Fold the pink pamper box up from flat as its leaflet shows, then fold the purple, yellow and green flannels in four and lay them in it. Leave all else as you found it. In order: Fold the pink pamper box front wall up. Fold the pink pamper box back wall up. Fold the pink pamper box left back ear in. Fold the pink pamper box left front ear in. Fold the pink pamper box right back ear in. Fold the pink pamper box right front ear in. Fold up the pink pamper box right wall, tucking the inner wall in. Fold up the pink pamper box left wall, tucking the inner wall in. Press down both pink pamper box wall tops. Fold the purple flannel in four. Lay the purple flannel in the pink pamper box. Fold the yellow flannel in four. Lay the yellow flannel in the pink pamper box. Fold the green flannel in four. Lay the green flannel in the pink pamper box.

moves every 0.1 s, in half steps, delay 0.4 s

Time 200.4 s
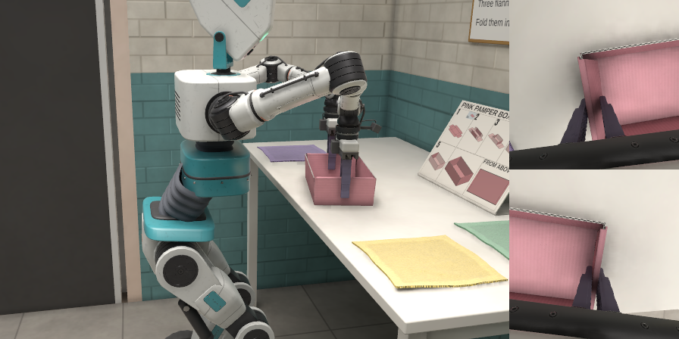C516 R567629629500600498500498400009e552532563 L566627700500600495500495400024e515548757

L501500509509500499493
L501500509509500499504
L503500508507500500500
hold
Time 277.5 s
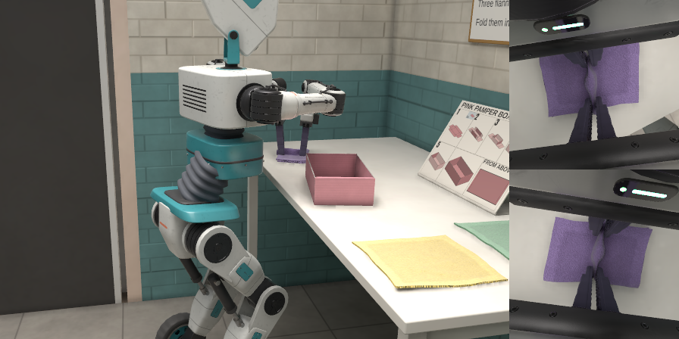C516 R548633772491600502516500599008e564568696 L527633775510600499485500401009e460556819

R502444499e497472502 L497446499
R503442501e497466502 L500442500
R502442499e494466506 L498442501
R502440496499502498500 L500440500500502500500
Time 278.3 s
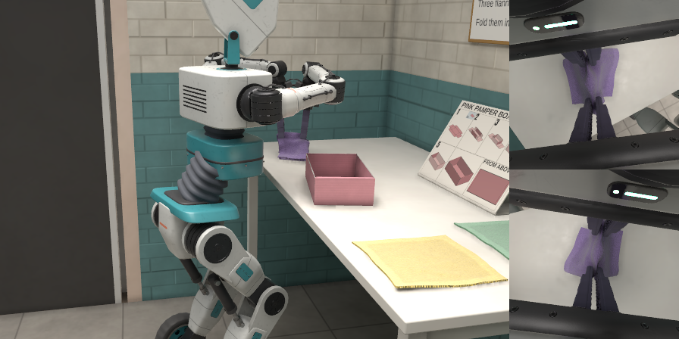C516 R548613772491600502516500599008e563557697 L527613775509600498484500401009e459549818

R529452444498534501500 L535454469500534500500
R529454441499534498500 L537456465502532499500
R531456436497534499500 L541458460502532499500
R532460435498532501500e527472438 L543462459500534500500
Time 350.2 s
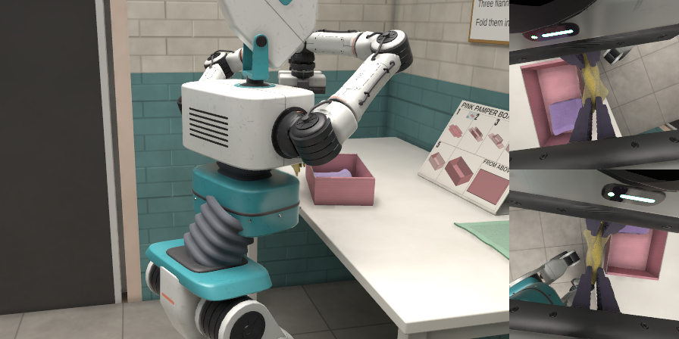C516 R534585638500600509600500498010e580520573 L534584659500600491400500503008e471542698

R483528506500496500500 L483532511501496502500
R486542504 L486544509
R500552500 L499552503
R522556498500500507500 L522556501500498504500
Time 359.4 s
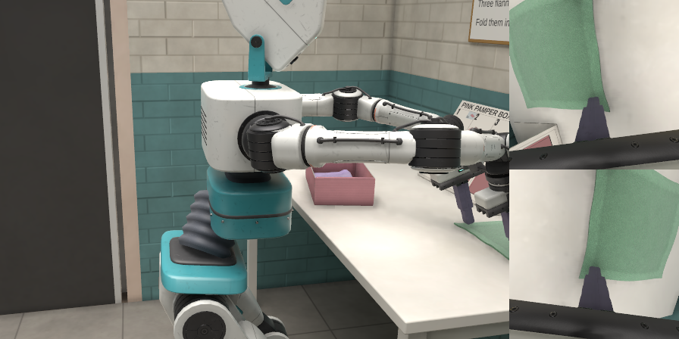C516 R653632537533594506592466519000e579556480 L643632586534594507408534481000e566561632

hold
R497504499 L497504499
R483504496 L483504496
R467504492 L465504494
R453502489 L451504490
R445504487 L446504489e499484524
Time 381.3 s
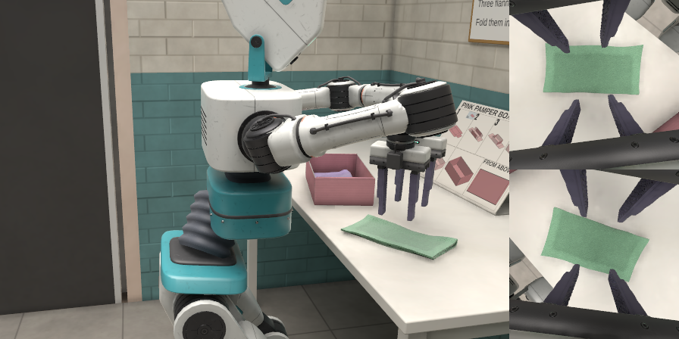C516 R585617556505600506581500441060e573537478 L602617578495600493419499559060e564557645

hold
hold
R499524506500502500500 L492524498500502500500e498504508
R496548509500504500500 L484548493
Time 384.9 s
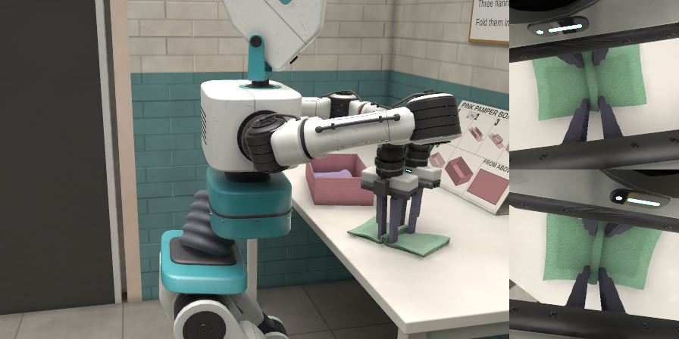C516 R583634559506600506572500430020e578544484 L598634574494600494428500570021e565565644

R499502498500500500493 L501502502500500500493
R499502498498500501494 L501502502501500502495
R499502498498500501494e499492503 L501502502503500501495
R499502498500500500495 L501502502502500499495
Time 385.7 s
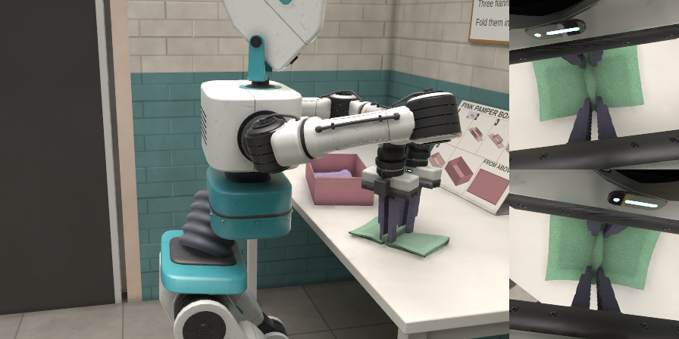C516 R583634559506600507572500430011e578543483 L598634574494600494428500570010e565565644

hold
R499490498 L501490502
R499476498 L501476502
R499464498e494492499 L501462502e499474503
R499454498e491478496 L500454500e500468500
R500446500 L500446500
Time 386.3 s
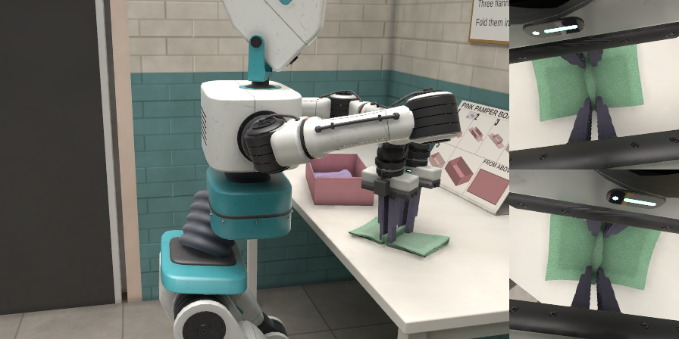C516 R583633559506600507572500430011e578543483 L598633574494600494428500570010e565565644

R500444500 L500442500
R500442500 L500442500
R498438501 L500438500
R495430508498496501500 L496430509500498500500
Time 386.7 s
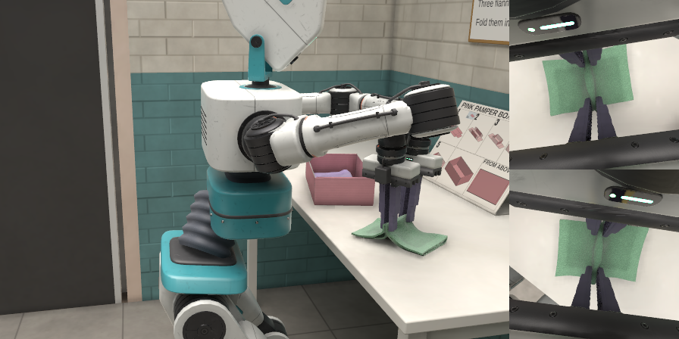C516 R583623559506600507572500430011e576538482 L598623575494600494428500570010e565559644

R493424519498494501500e489462516 L491424522500494500500
R485426536500494500500e492458533 L482426539500494500500e486458537
R477434550500494500500e498460546 L473432555500494500500
R470442566500494500500 L467442568500494500500
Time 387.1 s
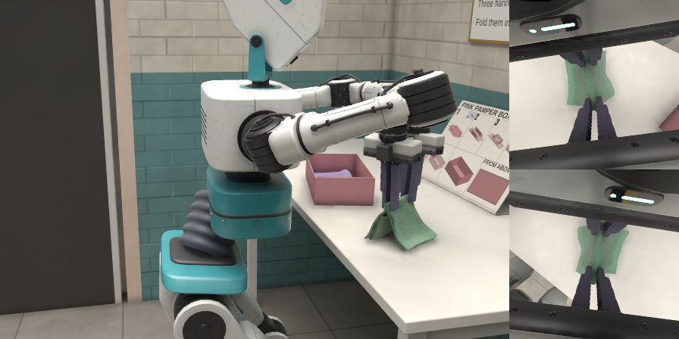C516 R583609560506600506573500431011e573533481 L597609575494600494428500569010e564552644

R465450576500494500500 L463450580501494502500
R462456583500494500500 L459456589501494502500e457466582
R461464588500494500500 L457462593501492502500e447466585
R459470592500494500500 L455470594501492502500e444484585
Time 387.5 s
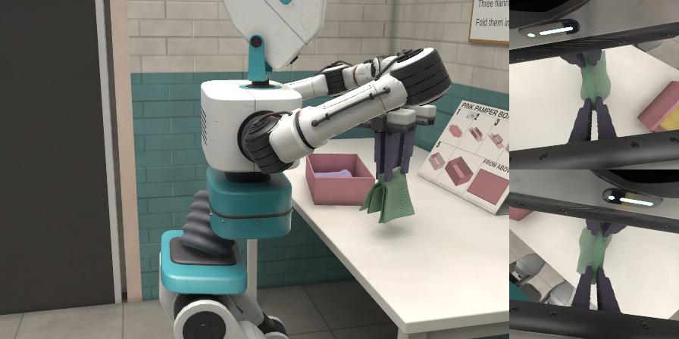C516 R578593571506600507576500435011e572524491 L592593586495600493425501566010e560545655

R460476591501494502500 L456476596501494502500e437480580
R462480586503494501500 L458482590501494502500e434484575
R465484579502494499500 L460486582501494502500e439498564
R470490569502494499500 L466490573501494502500
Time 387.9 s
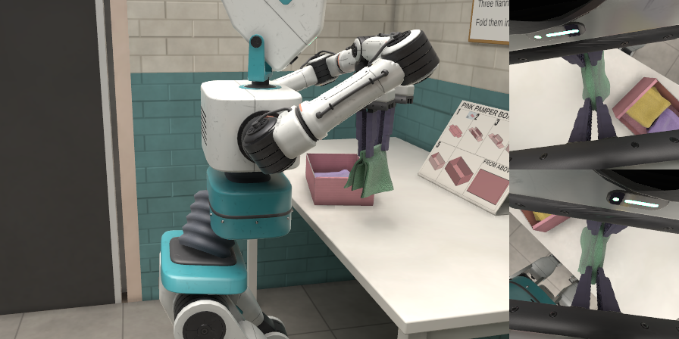C516 R569585590506600506579499438011e571518511 L582585606495600493421501562010e549539673

R477494557503494501500 L473494562501494502500
R485498540501494502500 L480498543500492500500
R492500524500494500500 L487500527500492500500
R496500509 L494500513
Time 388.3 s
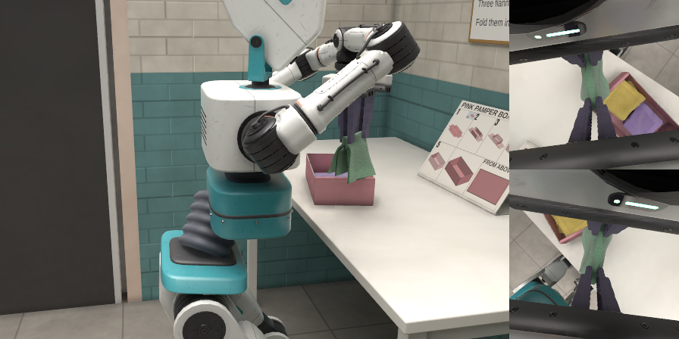C516 R561581607505600506581499442011e568516528 L573581624495600493419500558010e535538687

R499500503
L500500500
hold
hold
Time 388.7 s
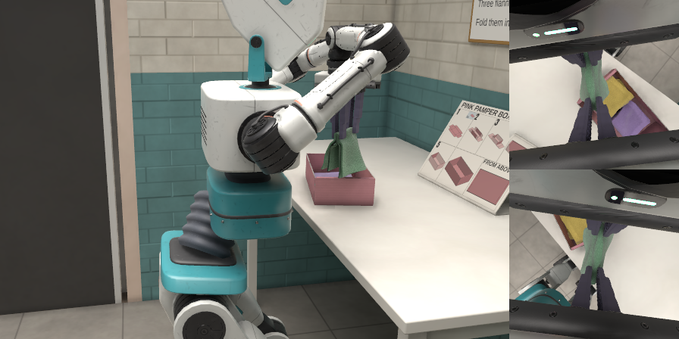C516 R558581614505600507583500445011e566516534 L570581631496600492416501555010e530540692

hold
hold
B500500502
B501500511
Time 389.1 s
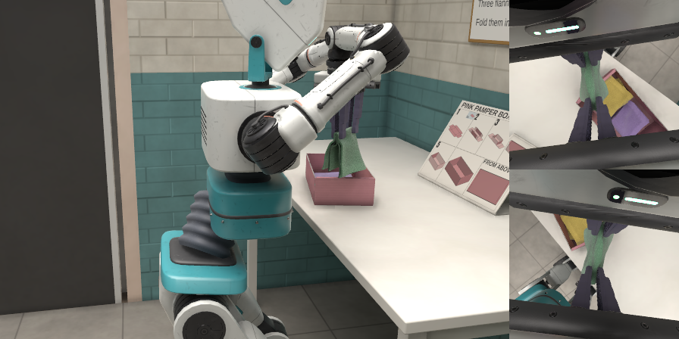C516 R558581614505600507583500445011e566516535 L570581631495600493416500555010e530540692

B503500524
R500500500500498500500 B505500537
Re497494499 L499500503 B506500549
R498500501 B507501559
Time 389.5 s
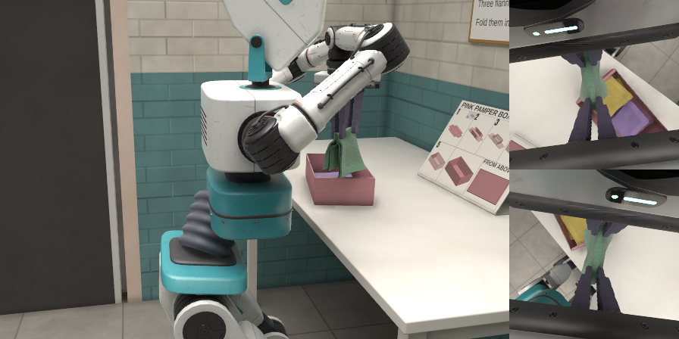C516 R558581614505600507584500446011e567516536 L569581632495600493416500554010e528540692

B508501566
B509500571
B509500573
L500500500 B509501571
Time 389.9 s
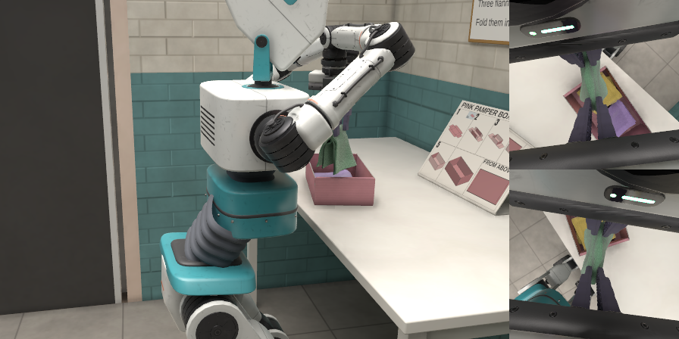C516 R554581623504600508590500457011e571516544 L563581642496600492410500543010e518540696

B508501567
B507500561
B506500553
B505500542
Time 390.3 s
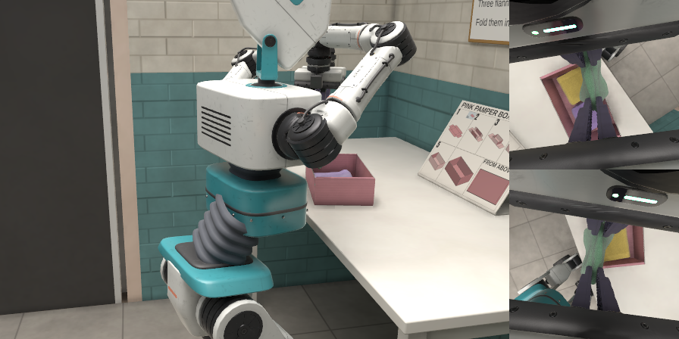C516 R543581640502600509598500481011e579516569 L547581660499600491402500520010e487540702

B504500529
R502500499 B502500515
L503498498
hold
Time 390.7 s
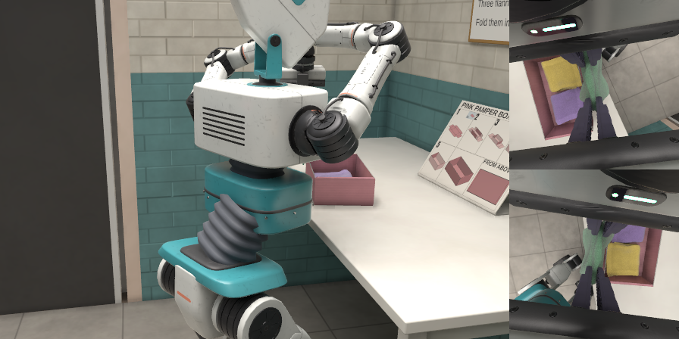C516 R534581648501600509600500496010e581516582 L535581669500600491400500505010e471540701

L500500500
hold
hold
hold
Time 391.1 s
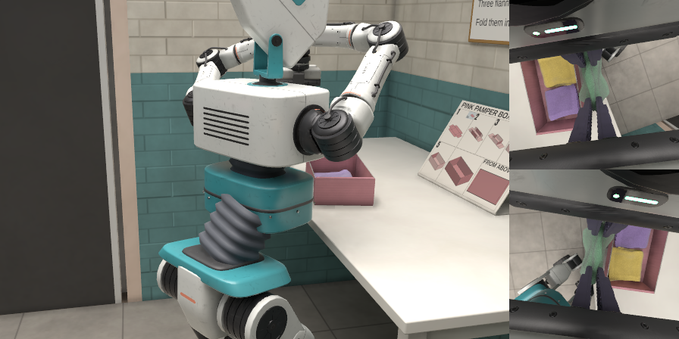C516 R531581650500600509600500500010e581516588 L532581671500600491400500501010e465540700

hold
hold
hold
hold
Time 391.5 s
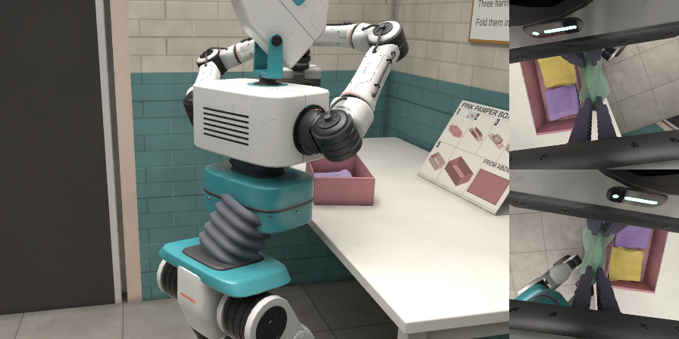C516 R531581650500600509600500500010e581516588 L532581671500600491400500501010e465540700

hold
hold
hold
hold
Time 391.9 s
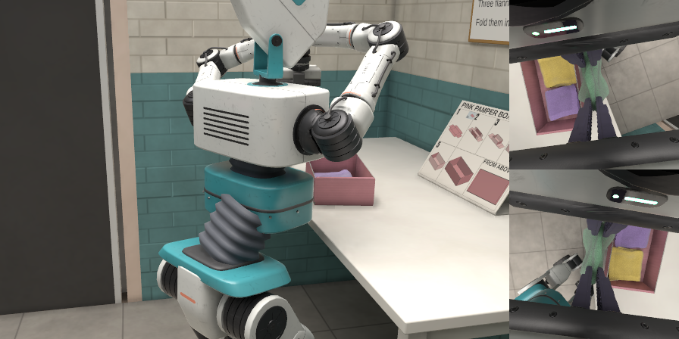C516 R531581650500600509600500500010e581516588 L532581671500600491400500501010e465540700

hold
hold
hold
hold
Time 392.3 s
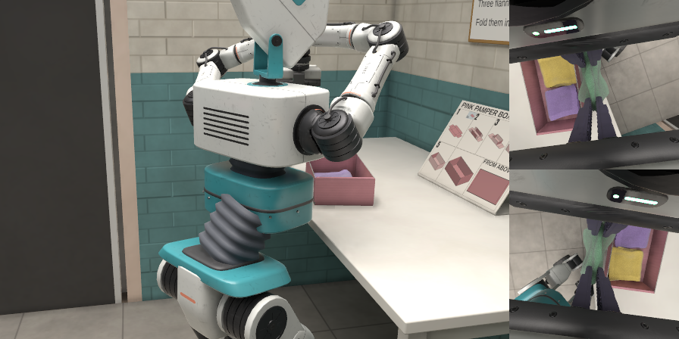C516 R531581650500600509600500500010e581516588 L532581671500600491400500501010e465540700

hold
R493510500500500512500 L491512501500500512500e510490496
R486524500500500523500 L485524502500498523500e519480493
R490540499500500523500 L489540502502498522500e516480492
R497552499501500516500 L496552500501500516500e514492496
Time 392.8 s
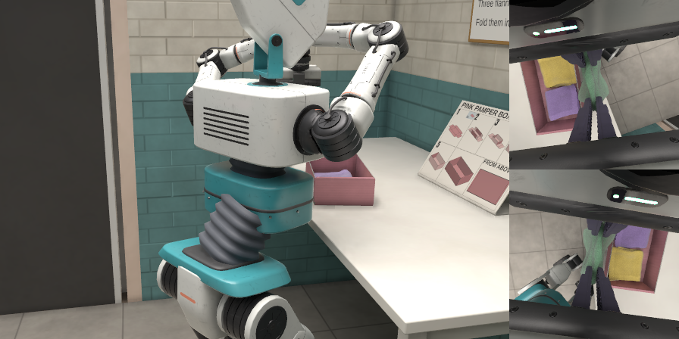C516 R531581650500600509600500500010e581516588 L532581671500600491400500501010e465540700

R510556501499500510500 L510556501501500509500e523506500
R529556501499500506500 L531556500500500504500
R554552499500500504500 L554552499500500504500
R572548497500500504500 L571548500500500504500
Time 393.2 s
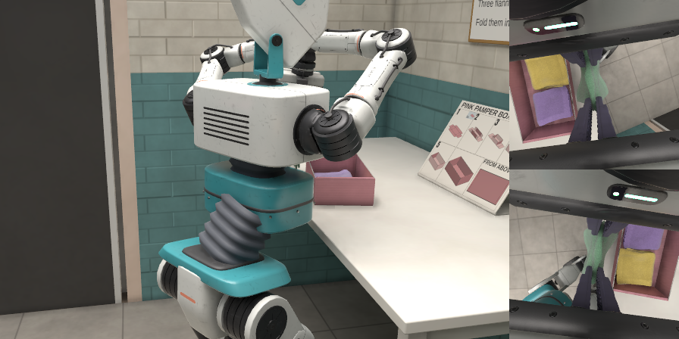C516 R529586650488599509599512500010e587521587 L530586671488599491401488500010e468537699

R581544497500500507500 L580544499501500506500
R579540498501500509500e548536463 L580540499500500507500
R576538497499500510500 L575538500501500509500
R572536497500502512500 L571536500502500511500
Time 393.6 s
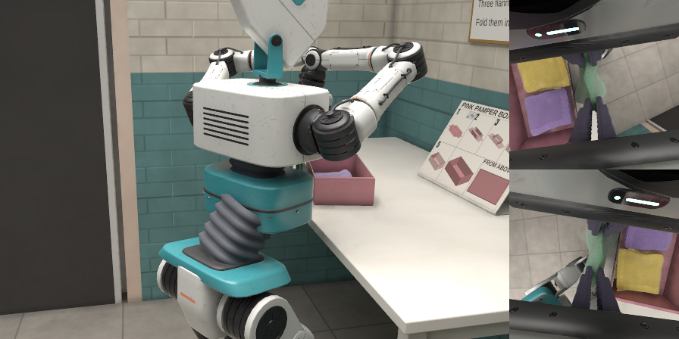C516 R536598650482598509598518500010e595529586 L536598671482598491402482500010e477539699

R570538499500502512500 L570538499503500512500
R567538498500500512500 L568538500503500512500e589522442
R561534499499500510500 L559534500502500511500
R554530499499500510500 L555530501500500507500
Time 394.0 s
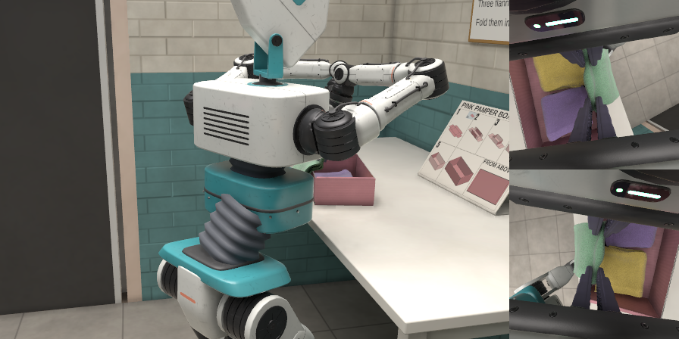C516 R553607650475597509597525500010e606538578 L553608671475596491403475500010e496544694

R547526499500500507500 L548526501500500504500
R539520499500500504500 L540522501502500503500
R523510500 L523512502
hold
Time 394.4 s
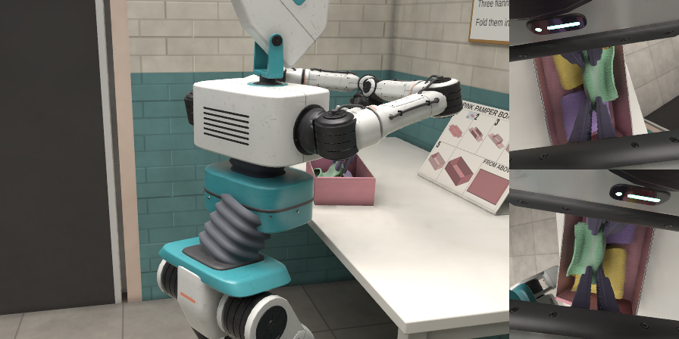C516 R569617650466593509594535500010e614550571 L569616671465593491406465500009e520551679

hold
L500498500
hold
R500502500 L500500500
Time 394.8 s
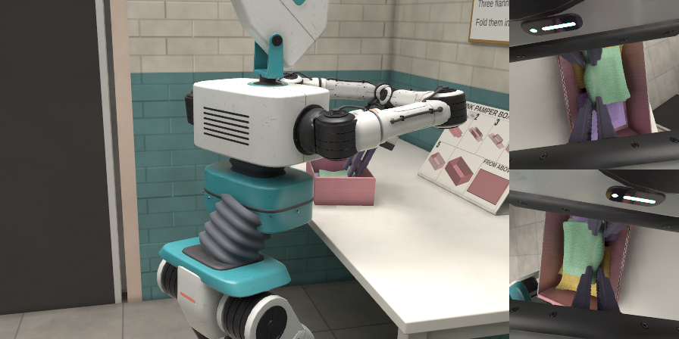C516 R576620650462592509593538500010e615553570 L576620671463592491407462500009e526555671

R502506499 L501506502
R504510500500500500510 L503510501500500500510
R502508499500500500509 L502508499
hold
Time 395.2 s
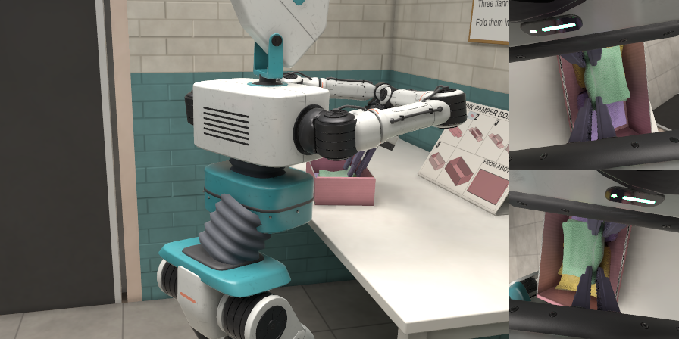C516 R576620650463592509593537500010e615553570 L576620671463593491407463500009e526555671

L498500501
L498500501500500500497
hold
hold
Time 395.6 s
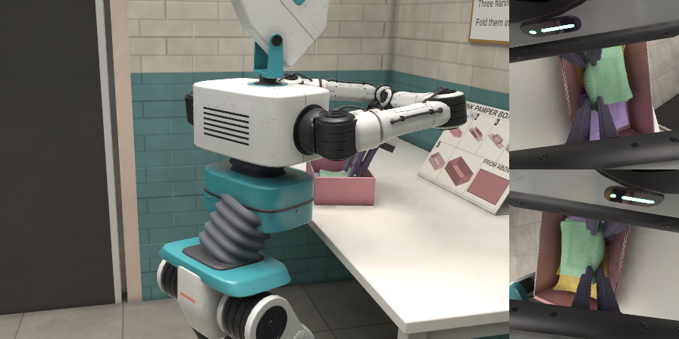C516 R576622650463592509593537500010e615554570 L576622671463593491407463500020e526556671

L500500500500500500496
hold
L500500500501500502503
hold
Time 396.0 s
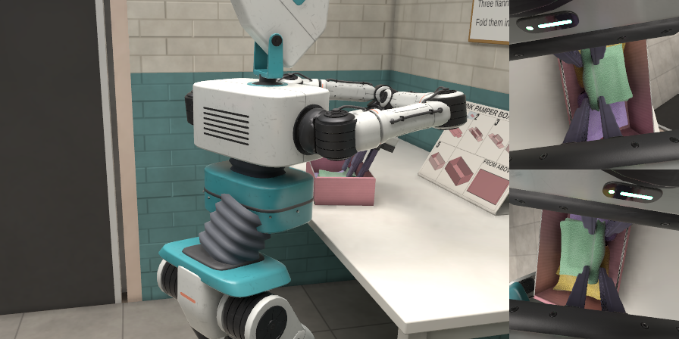C516 R576622650463592509593537500019e615554570 L576622671463593491407463500017e526555671

hold
hold
hold
hold
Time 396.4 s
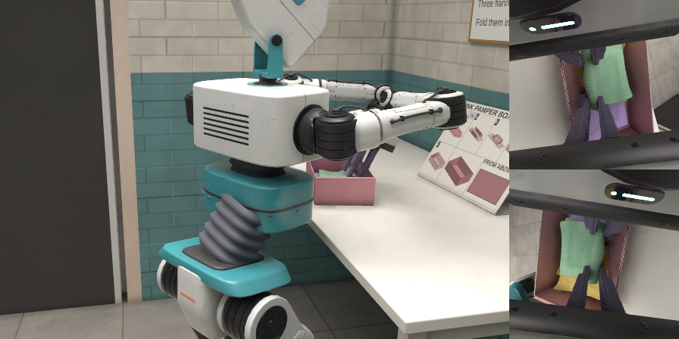C516 R576622650463592509593537500019e615554570 L576622671463592492407462500016e526556671

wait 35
R500500500500500500511 L500500500499500498511
R498496501499500498500 L497496499
R496490500500500496513 L497490499500500496513
R497484499500500493500 L500484500500500493500
R502476499499500491500e494472501 L501476502499500491500
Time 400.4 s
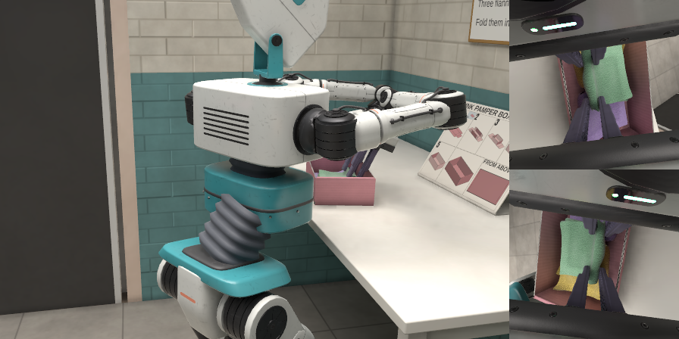C516 R576622650463592509593537500019e615554570 L576622671463593492407463500019e526556671

R504466500500500488500e490462504 L504466500500500488500
R507456500499500484504 L507456500499500484504e473464524
R504444495501500478500 L503444505499500479500e456458535
R495436489500500474514 L496436512498500475514e441456544
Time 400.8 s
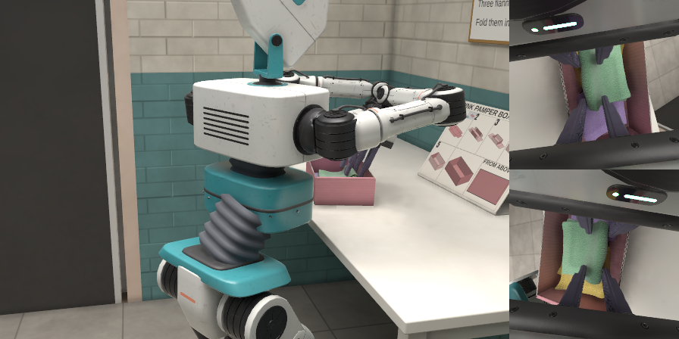C516 R576619650467594509594534500032e614552570 L576619671467594492406467500032e524554674

R484430482499500472500 L486430518499500472500
R476428473497500473515 L475428525500500474515
R468434461499500479500 L470434531499500479500
R465444451500500486515 L467442535498500485515
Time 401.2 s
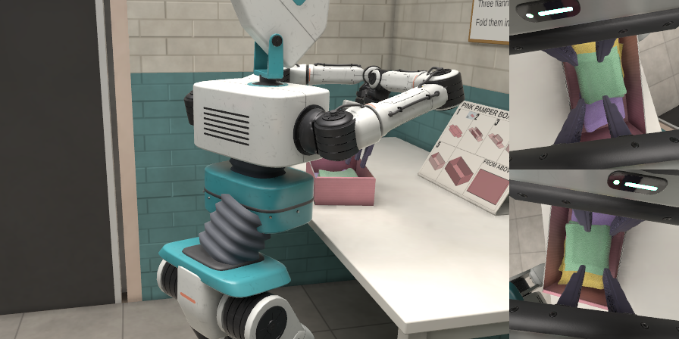C516 R577608649480598509598520500047e612542571 L577608672480598492402480500046e517546680

R469454444e492458465 L469454541
R473466442 L474466542
R484482463498500501500 L487482527
hold
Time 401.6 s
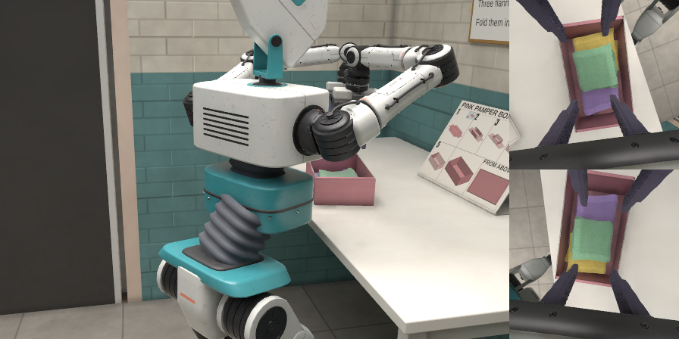C516 R571593642498600509600502500076e606528569 L571593678498600492400498500075e500539690

R500500500
hold
hold
hold
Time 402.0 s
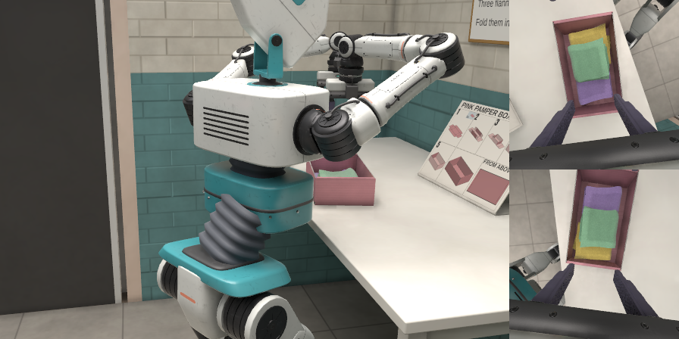C516 R566587632500600510600500500081e606521562 L567587685500600491400500500080e493536693

R499498479 L484498512500500500503
R498496456500500500504 L467494523500500500504e465494512
R498492440 L458492531
R498492433500500500506 L454492536500500500506
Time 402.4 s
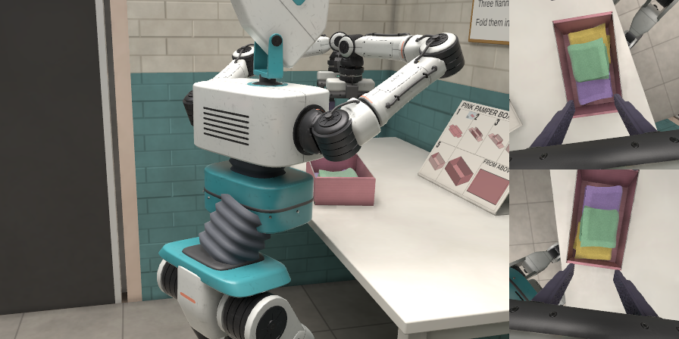C516 R566587632500600509600500500081e606522562 L567587685500600491400500500080e493536693

R497492428 L451492538
R498492426 L449490539500500500508
R499492427 L448490537
R498492433497500499504e500500441 L451492535e456498509
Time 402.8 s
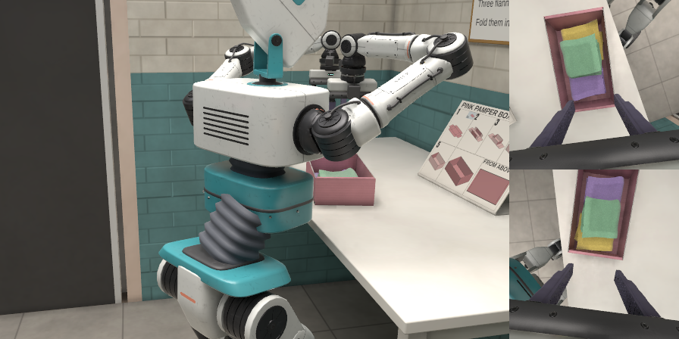C516 R566586620500600510600500500087e609521552 L558586691500600491400500500080e485536696

R497494438 L459494533
R499494449 L465494527
R501496471 L479498516
hold
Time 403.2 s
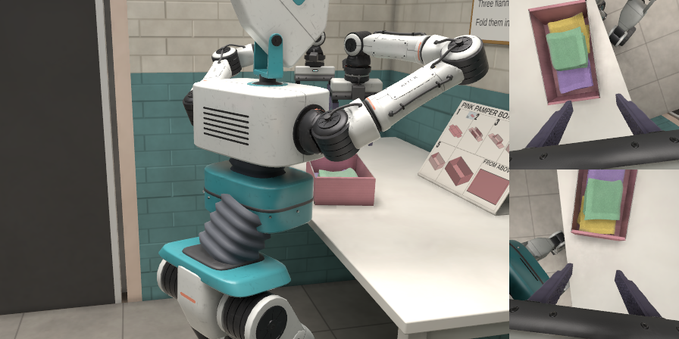C516 R566584606500600510600500500091e611522541 L548584698500600491400500500088e477537698

hold
hold
hold
hold
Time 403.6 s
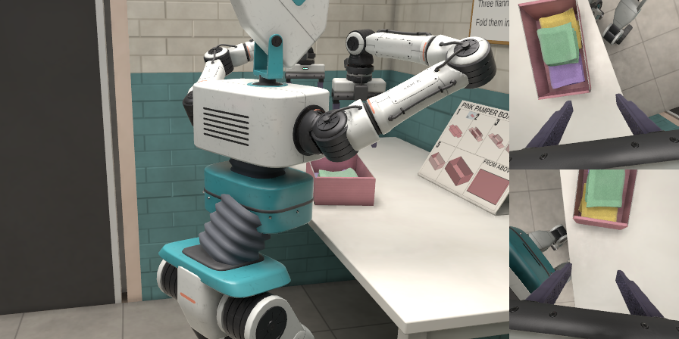C516 R566583597501600509600500499091e611523532 L542583703500600491400500500088e470538699

hold
hold
hold
hold
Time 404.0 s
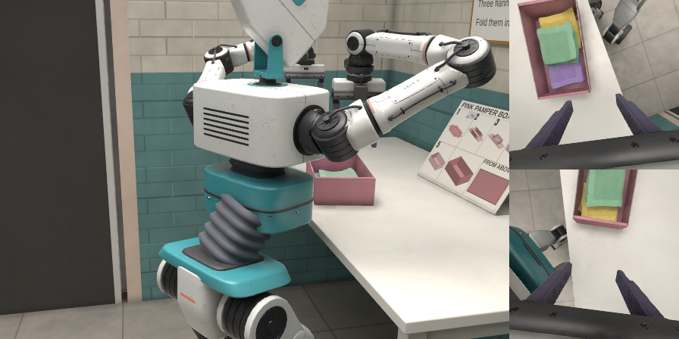C516 R566583597501600509600500500091e611523532 L542583703500600491400500500088e470537699

hold
hold
hold
hold
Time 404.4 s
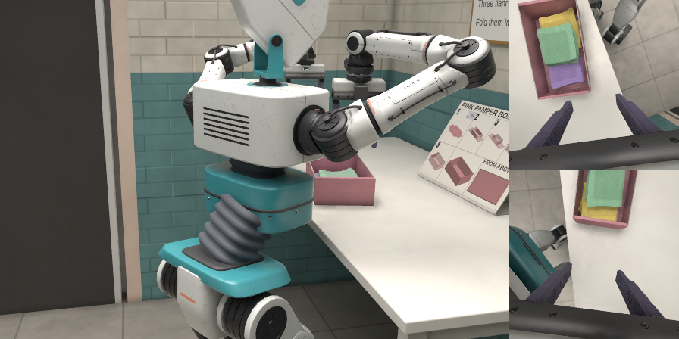C516 R566583597500600509600500500091e611523532 L542583703500600491400500500088e470537699

done
